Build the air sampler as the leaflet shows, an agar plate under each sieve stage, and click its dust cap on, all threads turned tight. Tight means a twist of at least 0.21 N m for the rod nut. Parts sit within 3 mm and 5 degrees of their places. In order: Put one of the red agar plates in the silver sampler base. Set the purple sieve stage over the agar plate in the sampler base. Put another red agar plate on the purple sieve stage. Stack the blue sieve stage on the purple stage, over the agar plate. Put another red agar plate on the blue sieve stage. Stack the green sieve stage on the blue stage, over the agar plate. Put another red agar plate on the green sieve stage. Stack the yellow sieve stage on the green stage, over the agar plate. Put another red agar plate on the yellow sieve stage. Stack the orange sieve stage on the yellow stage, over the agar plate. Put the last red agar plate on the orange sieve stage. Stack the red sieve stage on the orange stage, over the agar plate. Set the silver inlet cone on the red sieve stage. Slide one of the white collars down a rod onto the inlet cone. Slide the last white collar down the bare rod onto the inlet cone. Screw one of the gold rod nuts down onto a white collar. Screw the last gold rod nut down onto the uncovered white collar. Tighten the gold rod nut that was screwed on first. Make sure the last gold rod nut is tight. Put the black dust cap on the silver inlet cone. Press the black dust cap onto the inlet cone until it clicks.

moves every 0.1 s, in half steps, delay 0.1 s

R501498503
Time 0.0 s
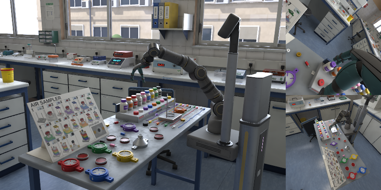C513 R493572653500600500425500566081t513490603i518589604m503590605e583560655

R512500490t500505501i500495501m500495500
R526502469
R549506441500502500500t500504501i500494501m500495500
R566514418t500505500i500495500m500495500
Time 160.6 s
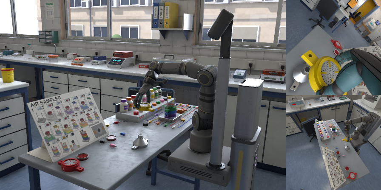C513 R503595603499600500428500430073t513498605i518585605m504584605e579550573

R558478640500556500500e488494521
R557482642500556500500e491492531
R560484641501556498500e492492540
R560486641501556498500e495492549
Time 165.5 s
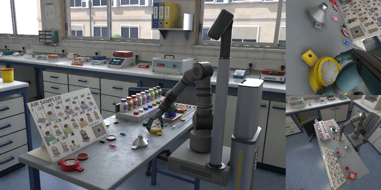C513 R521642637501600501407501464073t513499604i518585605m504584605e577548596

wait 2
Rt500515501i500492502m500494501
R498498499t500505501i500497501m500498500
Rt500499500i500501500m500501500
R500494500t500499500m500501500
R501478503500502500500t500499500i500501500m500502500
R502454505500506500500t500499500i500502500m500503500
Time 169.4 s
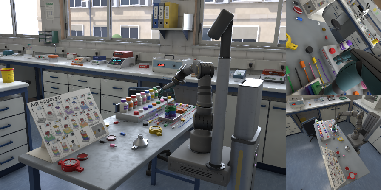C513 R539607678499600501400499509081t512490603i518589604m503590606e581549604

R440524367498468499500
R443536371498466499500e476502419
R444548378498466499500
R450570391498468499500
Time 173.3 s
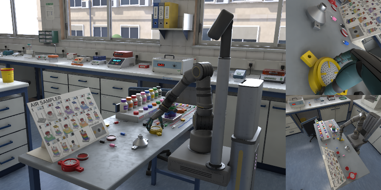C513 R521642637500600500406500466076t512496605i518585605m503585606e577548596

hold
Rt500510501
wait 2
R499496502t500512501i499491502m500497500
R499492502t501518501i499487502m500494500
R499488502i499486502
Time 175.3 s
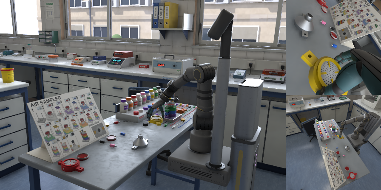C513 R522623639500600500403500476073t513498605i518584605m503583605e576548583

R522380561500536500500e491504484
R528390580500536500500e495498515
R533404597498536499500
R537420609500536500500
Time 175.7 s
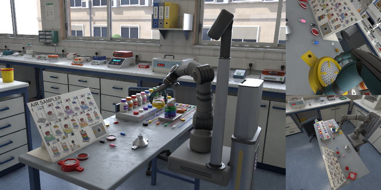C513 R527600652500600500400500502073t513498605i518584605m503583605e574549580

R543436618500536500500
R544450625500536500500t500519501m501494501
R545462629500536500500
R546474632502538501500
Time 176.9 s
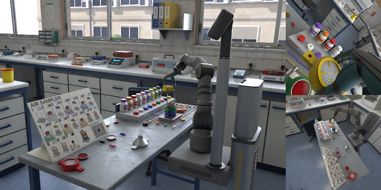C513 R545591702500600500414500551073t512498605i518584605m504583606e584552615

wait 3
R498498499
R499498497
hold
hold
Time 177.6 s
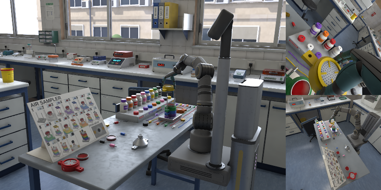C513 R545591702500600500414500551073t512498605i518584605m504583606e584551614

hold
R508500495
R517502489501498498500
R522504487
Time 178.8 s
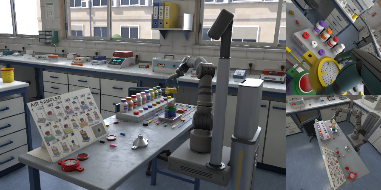C513 R549595699501600501413500550073t512498605i518584605m504583606e584550611

hold
hold
hold
R498512499
R498530499
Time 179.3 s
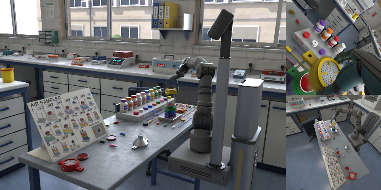C513 R549596699501600501413500550073t512498605i518584605m504583606e584550611

R498556499
R500576500
R500590500
R500588500e512506515
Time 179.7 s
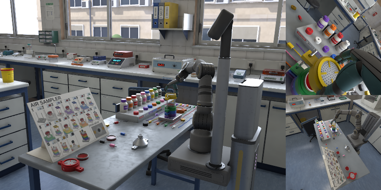C513 R549609699500600500413500550073t512498605i518584605m504583606e584550611

R498568499
R500544500501500498500
R500524500
R500514500
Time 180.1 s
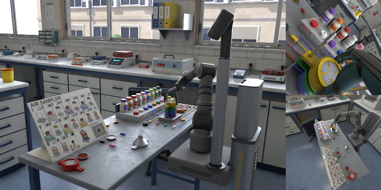C513 R549618699501600501413501550073t512498605i518584605m504583606e585551613

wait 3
Rt501509501i500493501m500497500
Rt501500500i500499500m500499500
R497498501t500499500i500501500m500501500
R497492501t500499500i500502500m500502500
R498474499t499499500i500502500m500503500
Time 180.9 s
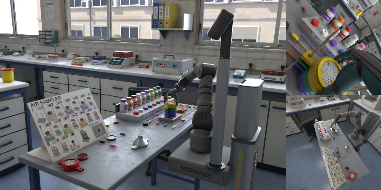C513 R549619699501600501413501550077t513495604i518585605m503584606e586551614

R495452496500502500500t500498500i500502500m500503500
R475432474500510500500t500495499i500503499m500504500
R449426447500518500500
R419440419500524500500
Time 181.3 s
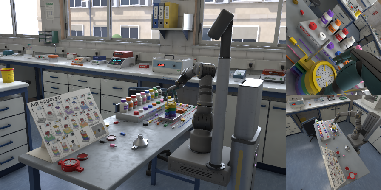C513 R547610696501600501415501553081t512491604i518588605m503588606e582549607

R403464403500528500500
R395486396500530500500i500502499
R395496392499530502500e463504397
R395502392499530502500i500503499e465512404
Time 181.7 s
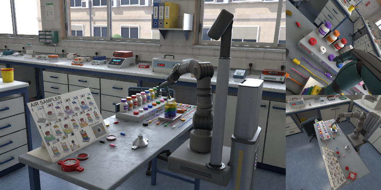C513 R530604679501600501426500567081t512490603i518586605m503589606e575548588

R394504394499530502500e462518410
R392506393500530500500e462524418
R394506394498530499500e456530422
R394508394497530501500e449538424
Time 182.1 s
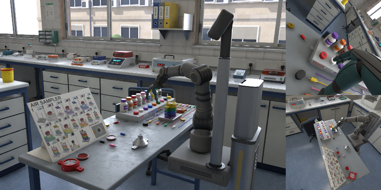C513 R510605659501600501440500580081t512490603i518588605m503589606e568552572

R394512394499530502500
R393516395499530502500
R393522395499530502500
R395526396499530502500
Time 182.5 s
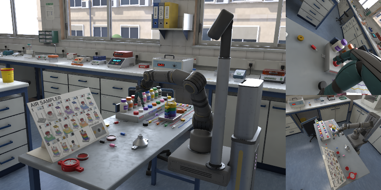C513 R491607640501600501456500590081t512490603i518588605m503589606e557561559

R395532396499530502500
R399540397497530501500e432578465
R402552401497530501500
R409572410497530501500
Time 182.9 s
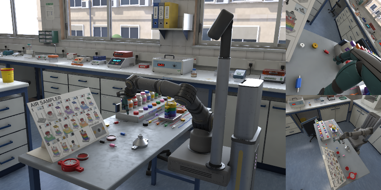C513 R474612623501600501471499596081t512490603i518588605m503589606e548571553

R420586420499528502500
R442592443499524502500
R465584466499520502500
R484556486
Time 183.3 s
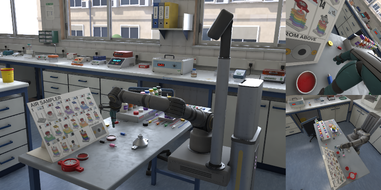C513 R458629607501600501490500600081t512490603i518588605m503589606e535588552

R495526496499506502500
hold
hold
hold
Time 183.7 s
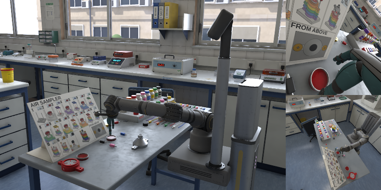C513 R457634606500600500495500600081t512490603i518588605m503589606e534590551

hold
hold
R501498503
hold
R501498503
R501498503
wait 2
R499514502t500504501i500495501m500496499
R499530502i500495501
R499544502t500505501i500496500m500496500
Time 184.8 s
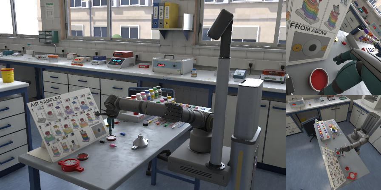C513 R457634606500600500494500600081t513491604i518587605m503588606e535590551

R499546502t500506500i500500499m500495500
R501540503m500495500
R501528503i500503498e500502500
R499514502i500503498
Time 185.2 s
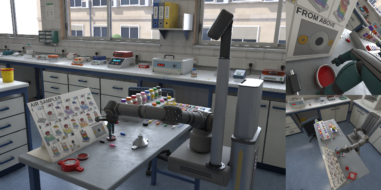C513 R457642606500600500494500600070t513498604i518579607m503582605e534593550

R499504502i500504498
Rt500503501i500506499m500499501
Rt500500501i500503498m500500501
Rt500499500m500501500
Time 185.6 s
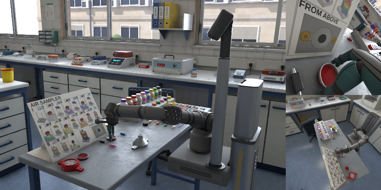C513 R457644606500600500494500600069t513500605i517582606m503580606e534593551

Rt500502499i500502499m500498499
Rt500503500i500497500m500496500
Rt500505500i500495500m500495500
Rt500505500m500495500
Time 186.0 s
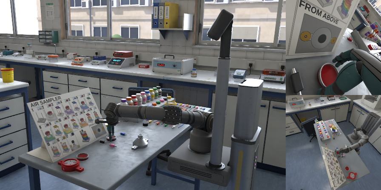C513 R457644606500600500494500600065t513501604i517581606m504577605e534593551

Ri500496500m500495500
Rt500504500i500496500m500495500
Rt500505500i500495500m500495500
Ri500496500m500495500
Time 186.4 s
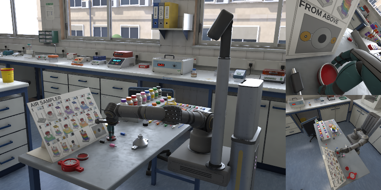C513 R457644606500600500494500600054t513506604i517575605m504572605e534593551

Rt500499500i500496500m500500499
Ri500495500
hold
Rt500503500i501500500m500499500
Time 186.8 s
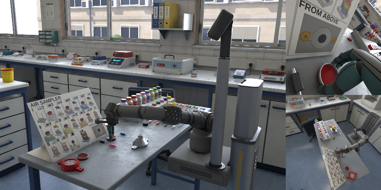C513 R457644606500600500494500600052t513506604i517571605m504571605e534593551

Rt500508500i500498500m500498501
Rt500513499i500495499m500497500
R501496503i500494500m500496500
R501474503500498500500t501512499i500492499m500495499
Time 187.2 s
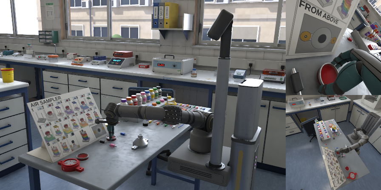C513 R457644606500600500494500600049t513508604i518570605m503570605e534593551

R503446503500494500500
R507408509500484500500
R515380516498476499500
R530364530498472499500
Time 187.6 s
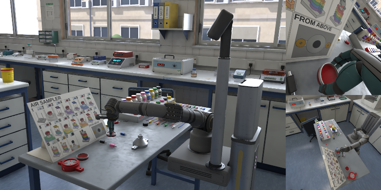C513 R457636606500600500490500600049t513508604i518570605m503570605e536589551

R542364543500472500500
R555374558500470500500
R566388571500470500500
R579402582500470500500
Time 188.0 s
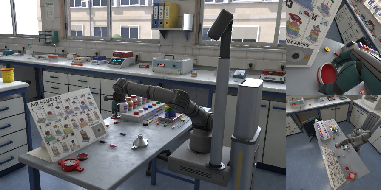C513 R465609615500600500470500595049t513508604i518570605m503570605e547571555

R587416589500470500500
R593430595500470500500
R597442601501470498500
R600454604501470498500e564450551
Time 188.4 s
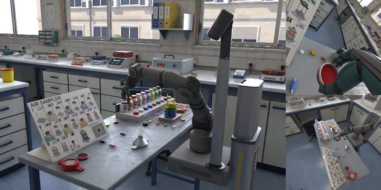C513 R479595628499600500455500589049t513508604i518570605m503570605e557560561

R602462607501470498500e559460553
R602470607500470500500e552466555
R604474608500470500500e545472559
R604480608500470500500e536476560
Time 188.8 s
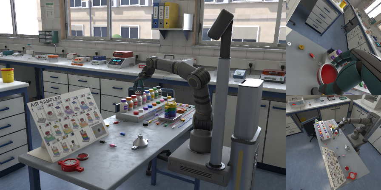C513 R498588647500600500438500579049t513508604i518570605m503570605e568552571

R605484608501470498500
R605490608501470498500
R605494608501470498500
R605500608500470500500
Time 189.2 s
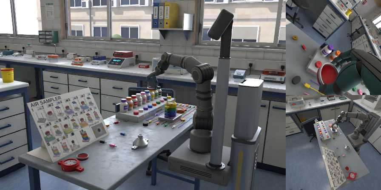C513 R517584666500600499425500566049t513508604i518570605m503570605e574548583

R605506608502470501500
R604522608502470501500
R597540601503470499500
R580574584501470498500
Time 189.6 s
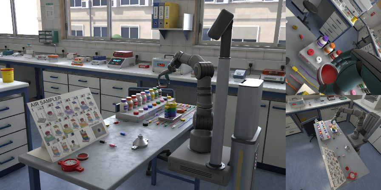C513 R538586688499600500412500548049t513508604i518570605m503570605e581549605

R560600562501472498500
R534608536500474500500e526520556
R515596516500480500500e521516537
R503560503500488500500
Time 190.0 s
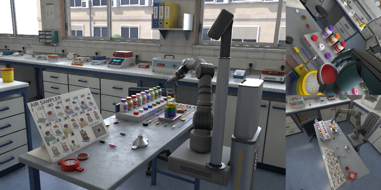C513 R549604698500600499405500532049t513508604i518570605m503570605e586552616

R498528499
hold
hold
hold
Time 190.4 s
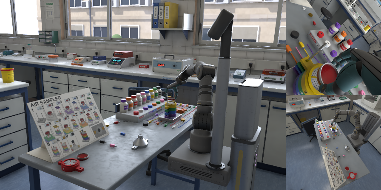C513 R549609698500600499404500529049t513508604i518570605m503570605e586553617

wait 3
R498500499
hold
hold
Rt502511500i499492500
hold
hold
R498514499503500499500
